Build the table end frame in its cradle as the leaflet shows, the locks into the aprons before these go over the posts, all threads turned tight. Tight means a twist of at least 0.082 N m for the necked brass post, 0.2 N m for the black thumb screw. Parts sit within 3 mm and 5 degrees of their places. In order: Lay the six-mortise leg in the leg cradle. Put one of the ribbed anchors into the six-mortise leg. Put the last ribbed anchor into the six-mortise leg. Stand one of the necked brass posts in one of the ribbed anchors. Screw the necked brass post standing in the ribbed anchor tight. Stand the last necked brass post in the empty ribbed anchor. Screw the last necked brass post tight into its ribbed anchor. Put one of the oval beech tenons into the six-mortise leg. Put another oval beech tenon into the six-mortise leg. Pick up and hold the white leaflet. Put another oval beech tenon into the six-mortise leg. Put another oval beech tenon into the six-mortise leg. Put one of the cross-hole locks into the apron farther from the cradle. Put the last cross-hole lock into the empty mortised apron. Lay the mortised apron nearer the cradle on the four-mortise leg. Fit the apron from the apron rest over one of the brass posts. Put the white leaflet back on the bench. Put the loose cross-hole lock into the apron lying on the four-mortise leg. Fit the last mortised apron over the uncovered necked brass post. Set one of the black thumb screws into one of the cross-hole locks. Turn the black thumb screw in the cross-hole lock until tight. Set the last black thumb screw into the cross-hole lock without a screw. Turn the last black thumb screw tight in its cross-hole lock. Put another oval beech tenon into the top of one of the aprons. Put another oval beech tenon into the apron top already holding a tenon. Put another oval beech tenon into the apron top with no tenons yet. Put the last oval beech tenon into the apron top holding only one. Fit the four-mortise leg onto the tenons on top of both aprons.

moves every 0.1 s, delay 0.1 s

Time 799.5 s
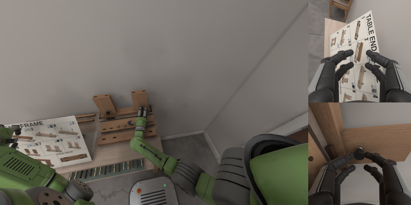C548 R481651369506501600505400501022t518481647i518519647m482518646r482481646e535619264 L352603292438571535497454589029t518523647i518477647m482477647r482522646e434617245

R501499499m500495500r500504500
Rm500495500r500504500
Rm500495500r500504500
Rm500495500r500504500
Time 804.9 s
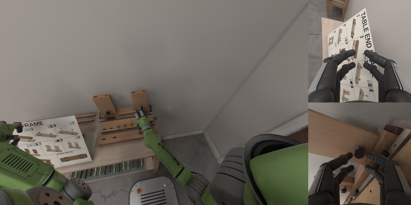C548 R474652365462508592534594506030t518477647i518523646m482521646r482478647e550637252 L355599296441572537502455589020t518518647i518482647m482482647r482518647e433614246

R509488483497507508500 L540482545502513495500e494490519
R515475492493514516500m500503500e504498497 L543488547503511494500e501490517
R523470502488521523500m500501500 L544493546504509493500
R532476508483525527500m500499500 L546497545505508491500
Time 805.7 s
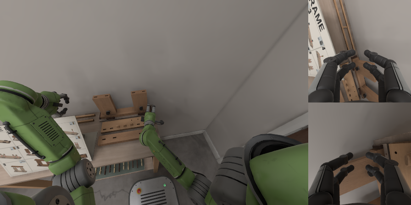C548 R497642365502530595475593471029t518477647i518522646m482523646r482477647e551634251 L391594333468577556511444582020t518518647i518482647m482482647r482518647e435609260

R560499508489528520500 L554518529501502484500
R561498508490528520500 L555521525500502483500
R561498507490529522500 L555524521498502482500
R561497507490530524500 L556526517496502482500
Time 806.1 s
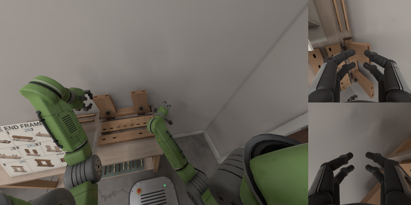C548 R522643368525549583439575474029t518477647i518522646m482523646r482477647e548632254 L413602345488581557500442582020t518518647i518482647m482482647r482518647e439611265

R558498507489530526500 L556529513493502483500
R555499506487530529500 L556530510492502484500
R550499505487529531500e497493523 L556531506490502485500e511505503
R547500504488528532500 L556531504488502486500
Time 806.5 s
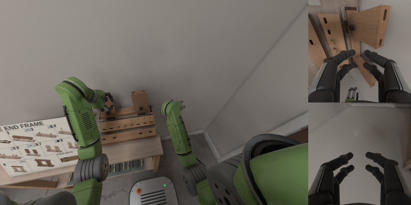C548 R545644371531573561410542496029t518477647i518522646m482523646r482477647e546629263 L437614351508587549490452587020t518518647i518482647m482482647r482518647e443615268

R545500503488528532500 L556531501487502487500
R544499502489526531500 L556532500487502489500
R538499500492521525500 L556532500486501492500
R529500498494515517500 L556531499485501494500
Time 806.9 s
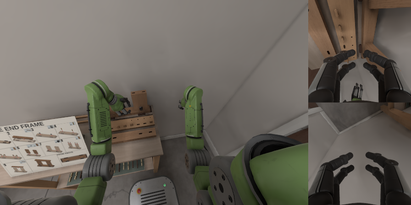C548 R562645371513591539404501528029t518477647i518522646m482523646r482477647e549624277 L460628351524592532485471595020t518518647i518482647m482482647r482518647e449617270

R516500498496509509500 L556530498485500497500
R506499498e503498506 L556529498486499499500e521498513
L556529499488498502500
L554528499490498504500
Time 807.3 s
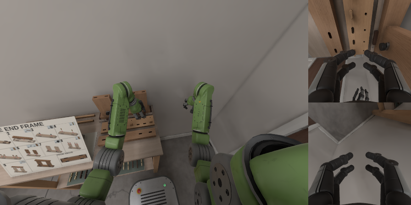C549 R568646371505594533408492539029t518477647i518522646m482523646r482477647e553622282 L484641351527596512484492598020t518518647i518482647m482482647r482518647e456618275

L543525499494498504500
L528521499497498503500
R499499499 L513513499
hold
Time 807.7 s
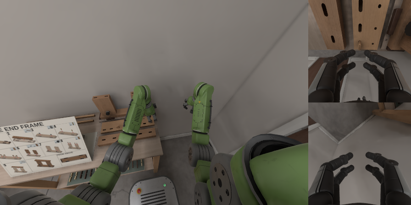C549 R568646371506594533408492539029t518477647i518522646m482523646r482477647e553622282 L499652351521598503482500598020t518518647i518482647m482482647r482518647e465618279

L499499499501500500500
hold
hold
hold
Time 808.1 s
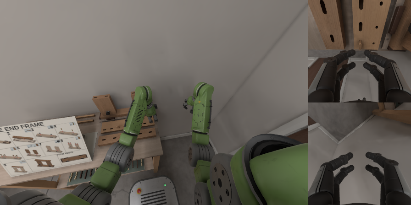C548 R568646371506594533408492539029t518477647i518522646m482523646r482477647e553622282 L500652351521598504482500598020t518518647i518482647m482482647r482518647e466619280

hold
hold
R497499498
hold
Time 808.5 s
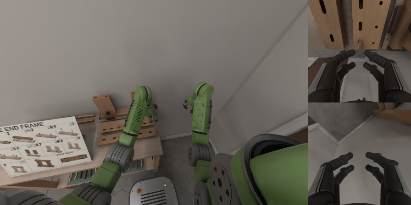C549 R568646371506594533408492539029t518477647i518522646m482523646r482477647e553622282 L500652351521598504482500598020t518518647i518482647m482482647r482518647e465619280

hold
hold
R500499499 L498504499
L497509499
L497514498
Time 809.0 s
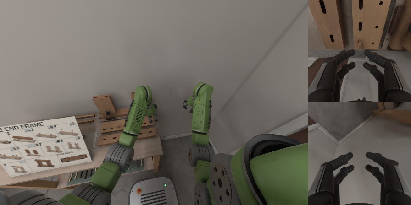C548 R567646371506594533408492539029t518477647i518522646m482523646r482477647e553622282 L500653351521598504482500598020t518518647i518482647m482482647r482518647e465619279

L498516498500500501500
L499514498
L500509499500500500500
L499504499
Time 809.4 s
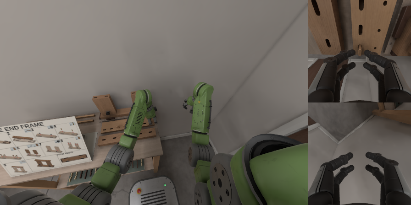C548 R567646371506594533408492539029t518477647i518522646m482523646r482477647e553622282 L499659351520598504482500598020t518518647i518482647m482482647r482518647e465622278

L499501499
hold
hold
Lt500497500i500503500m500503500r500497500
Lt500495500i500505500m500505500r500495500
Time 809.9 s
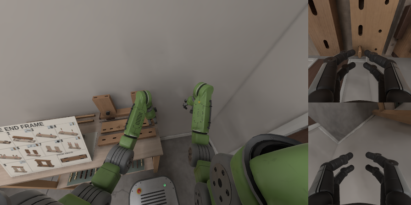C548 R567646371506594533408492539029t518477647i518522646m482523646r482477647e553622282 L499660351520598504482500598020t518518647i518482647m482482647r482518647e465622278

Lt500495500i500505500m500505500r500494500
Lt500495500i500506500m500505500r500494500
Lt500495500i500506500m500505500r500494500
Lt500495500i500506500m500505500r500494500
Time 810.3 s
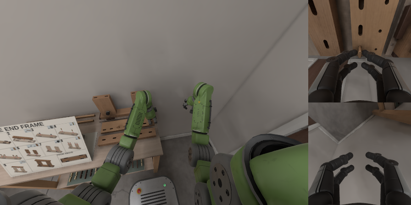C548 R567646371506594533408492539029t518477647i518522646m482523646r482477647e553622282 L499660351520598504482500598008t518512647i518488647m482488647r482512647e465622278

Lt500497500i500503500m500506500r500494500
Lt500500499i500501499m500506500r500495500
Lt500496498i500507497m500504498r500495498
Lt500490496i500515494m500511494r500489494
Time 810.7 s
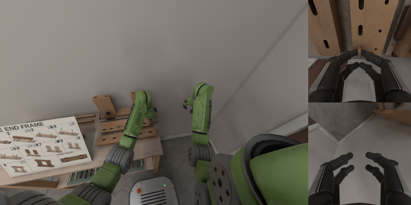C548 R567646371506594533408492539029t518477647i518522646m482523646r482477647e553622282 L499660351520598504482500598006t518511647i518489647m482493647r482506648e465622278

Lt500485494i500521490m500517490r500482490
Lt500485493i500521489m500518490r500482489
L499498499t500485493i500522489r500482490
L499496499
L499493499
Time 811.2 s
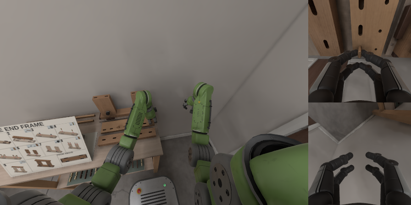C548 R567646371506594533408492539029t518477647i518522646m482523646r482477647e553622282 L499660351520598504482500598002t518509647i518491647m482494646r482504646e465622278

L499488499
L499483500
L500471504503499501500
L501460510505499501500
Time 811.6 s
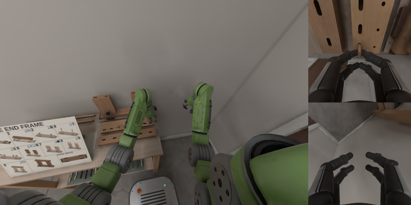C548 R567646371506594533408492539029t518477647i518522646m482523646r482477647e553622282 L499656351520598504482500598002t518509647i518491647m482494646r482504646e465620279

L498452519505499500500
L493451526503499499500
L486455530503499501500
L482464529502500504500
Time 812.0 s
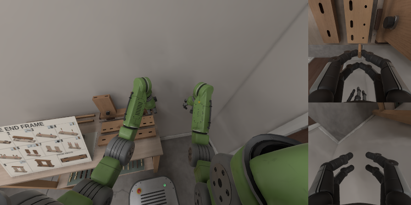C548 R567646371506594533408492539029t518477647i518522646m482523646r482477647e553622282 L498638359520597510480494598002t518509647i518491647m482494646r482504646e466611286

L480481522497500502500
Re500501501 L481495514493499498500e490476519
L487501506494499497500
L493501502
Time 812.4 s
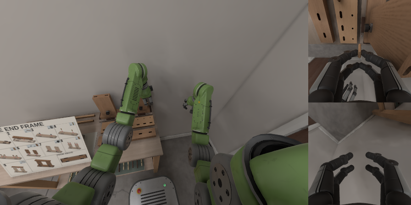C549 R567646371506594533408492539029t518477647i518522646m482523646r482477647e553622282 L491629368518598506479498598002t518509647i518490647m482494646r482504646e464599295

L498501499500500499500
L499500499
hold
hold
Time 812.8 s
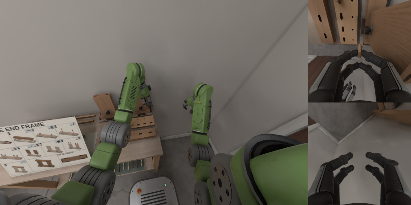C548 R567646371506594533408492539029t518477647i518522646m482523646r482477647e553623282 L490630369520598505479500598002t518509647i518490647m482494646r482504646e464598296

R499495499 L499495499
R499488499e500488500 L499488499e500487502
R499479499e500479500 L499480499e500478502
R499473499e500473501 L499473499e500473502
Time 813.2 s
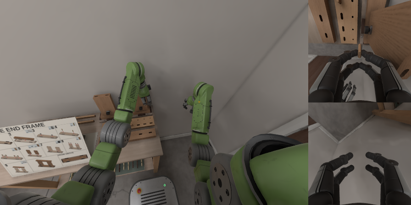C549 R567646371506594533408492539029t518477647i518522646m482523646r482477647e553624282 L490629369520598504479500598002t518509647i518490647m482494646r482504646e463599296

R499470498e500473502 L499470498e500472502
R499470499e500473502 L499470499e500471503
R499474499e500475502 L499474499e500474502
R499476499e500477501 L499476499e500476502
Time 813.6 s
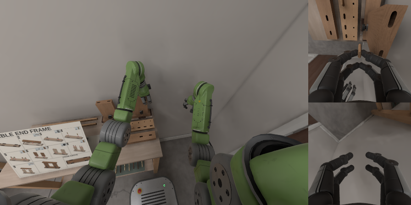C548 R567644371506594533408492539029t518477647i518522646m482523646r482477647e553623282 L490628369520598505479500598002t518509647i518490647m482494646r482504646e463597296

R499477499e500478501 L499477498e500477501
R500477498e500478501 L500477498e500478501
R500481498e500480500 L500482498e500481501
R499488498e500486499 L499489498e500487501
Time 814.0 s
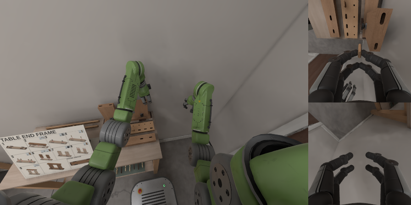C549 R568644371506594533408492539029t518477647i518522646m482523646r482477647e553622282 L490628369520598504479500598002t518509647i518490647m482494646r482504646e464597296

hold
hold
hold
hold
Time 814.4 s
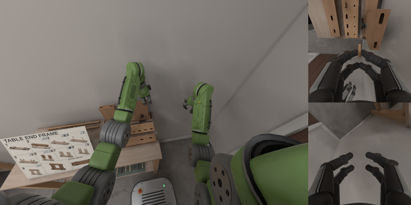C549 R567645371506594533408492539029t518477647i518522646m482523646r482477647e553622282 L490629369520598504479500598002t518509647i518490647m482494646r482504646e463597296

hold
L501492504
L502487511
L499489520
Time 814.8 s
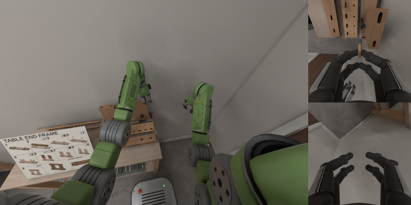C548 R567645371506594533408492539029t518477647i518522646m482523646r482477647e553622282 L490627371520598504479500598002t518509647i518490647m482494646r482504646e464596296

L494498525501501501500
L490504521500500500500
L490506513
L492504505
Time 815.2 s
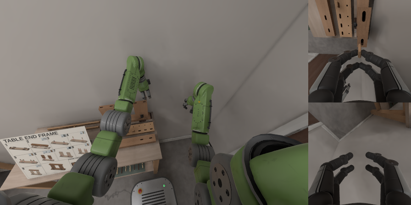C549 R567645371506594533408492539029t518477647i518522646m482523646r482477647e553622281 L488627379520598503480501598002t518509647i518490647m482494646r482504646e463590304

hold
hold
hold
L499502498501501500500
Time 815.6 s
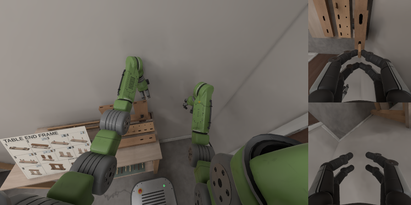C549 R567645370506594533408492539029t518477647i518522646m482523646r482477647e553622282 L487628380520598504479500598002t518509647i518490647m482494646r482504646e463590305

L499505498500502500500
L499507498
R499499499 L499505498
L499505498
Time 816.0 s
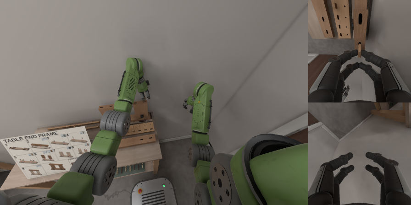C549 R567645371506594533408492539029t518477647i518522646m482523646r482477647e553622281 L487630380520598504481500598002t518509647i518490647m482494646r482504646e463591305

L499505498
L499506498
L499505498
L499503498
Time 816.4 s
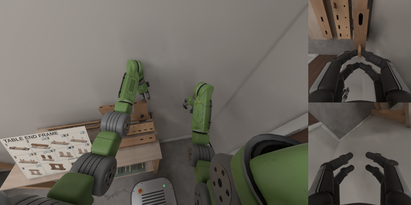C549 R567645371506594533408492539029t518477647i518522646m482523646r482477647e553622282 L487633380520598504481500598002t518509647i518490647m482494646r482504646e463593304

hold
hold
hold
L499503498t500493497i500511496m500509496r500491496
L499507498t500499500i500501500m500501500r500499500
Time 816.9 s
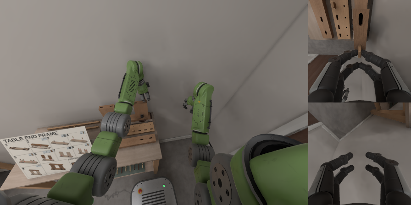C549 R567645371506594533408492539029t518477647i518522646m482523646r482477647e553622282 L487633380520598504481500598002t518509647i518490647m482494646r482504646e463593304

L499507499t500501500i500499500m500499500r500501500
L499503499t500502500i500499500m500499500r500501500
Lt500502499i500499499m500498499r500502499
Lt500502499i500498499m500498499r500502499
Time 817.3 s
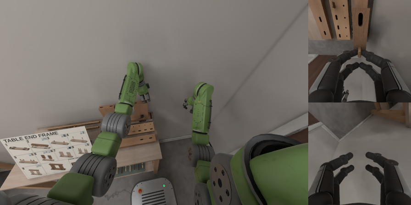C549 R567645371506594533408492539029t518477647i518522646m482523646r482477647e553622282 L487636380520598503481500598006t518511647i518488648m482492646r482506646e463595304

L499496498t500507500i500493499m500491500r500510500
L499492498r500510501
L499487498i500495500
L499485496500499499500i500498500m500496501
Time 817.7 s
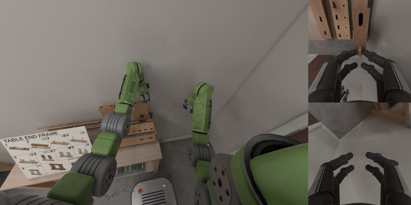C549 R567645371506594533408492539029t518477647i518522646m482523646r482477647e553622282 L487635380520598504481500598017t518517647i518484646m482486646r482513646e463594304

L499483485498496492500r500502500
L499485471495494484500
L494502460496498478500
L489522455498504478500
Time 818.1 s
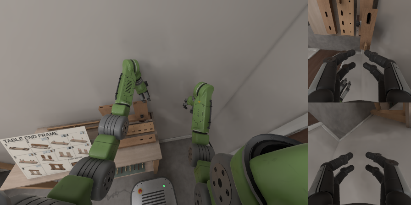C549 R567645370506594533408492539029t518477647i518522646m482523646r482477647e553622281 L487628374530595503476505597021t518518647i518482647m482482647r482517647e459596301

L483538456498504487500
L480543461497500498500
L478546466496495506500
L476546468496494511500
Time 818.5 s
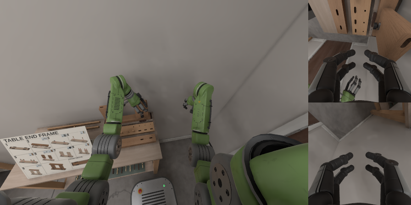C548 R568645371506594533408492539029t518477647i518522646m482523646r482477647e554622282 L483641358547588500480511597021t518518647i518482647m482482647r482518646e453613286

L474547471498496514500
L472548476501499514500
L473550483504504513500
L476549489505508511500
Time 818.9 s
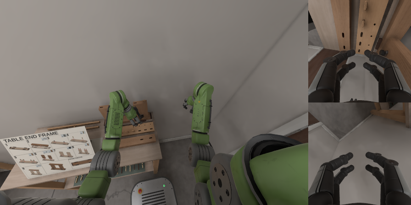C548 R567645371506594533408492539029t518477647i518522646m482523646r482477647e553622282 L471660347532595501472509596021t518518647i518482647m482482647r482518646e451623272

L484540494504508507500
L492529498503505504500
L497514500503503502500
L500504499
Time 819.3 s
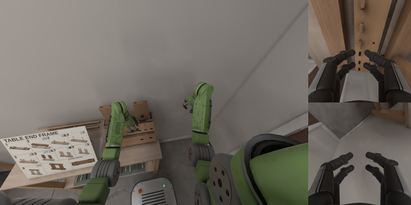C548 R567645371506594533408492539029t518477647i518522646m482523646r482477647e553622282 L464677344521598503481501598021t518518647i518482647m482482647r482518646e452630266

hold
hold
L499503499500499500500
L499508499499499500500
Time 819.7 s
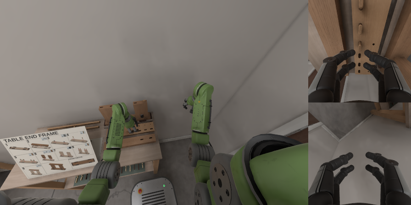C548 R567645371506594533408492539029t518477647i518522646m482523646r482477647e553622282 L464678344521598504482499598021t518518647i518482647m482482647r482518646e451630265

L499512499
L500513499
L500512498
L500507499
